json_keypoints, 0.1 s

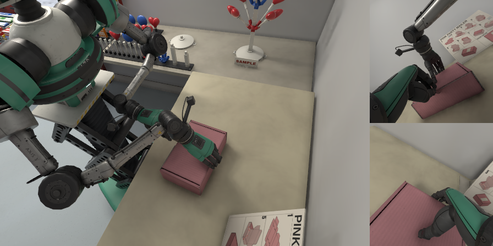R 497 -38 78, -13 19 -97, 98 -11 -16, 94, tips 17 -6 123, 21 102 125, 4 104 125, -12 104 122, -28 102 104. L 360 -28 101, 63 -11 -77, -76 7 -64, 0, tips 14 -42 123, 21 -52 125, 3 -52 125, -13 -50 121, -28 -53 109. Base. Camera 642 -407 773, -29 54 -79, 93 34 -11
{"right": {"points": [512.9, -60.7, 194.2, 440.9, -31.2, 86.5, 553.1, -44.0, 68.7], "thumb": [16.8, -6.4, 123.5], "index": [20.9, 102.1, 125.4], "middle": [4.2, 103.8, 125.2], "ring": [-12.4, 104.0, 122.1], "little": [-27.9, 101.9, 103.7]}, "left": {"points": [284.4, -14.9, 193.0, 352.7, -27.2, 94.6, 368.0, -28.6, 107.4], "thumb": [14.1, -41.9, 123.3], "index": [20.9, -51.5, 125.2], "middle": [3.3, -52.0, 125.1], "ring": [-12.6, -50.1, 121.1], "little": [-27.5, -52.9, 108.7]}, "base": [0.0, 0.0, 0.000]}

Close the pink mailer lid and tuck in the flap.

{"right": {"points": [502.4, -57.5, 190.0, 439.9, -28.9, 76.4, 552.4, -42.7, 67.9], "thumb": [17.5, -5.5, 123.9], "index": [21.0, 103.9, 124.3], "middle": [4.3, 103.1, 125.0], "ring": [-12.4, 104.2, 122.0], "little": [-28.3, 103.3, 103.3]}, "left": {"points": [284.5, -14.9, 192.9, 352.8, -27.1, 94.5, 368.1, -28.5, 107.3], "thumb": [15.7, -45.3, 122.3], "index": [20.7, -49.4, 124.4], "middle": [3.1, -51.8, 125.2], "ring": [-12.6, -50.3, 121.2], "little": [-27.5, -53.0, 108.7]}}
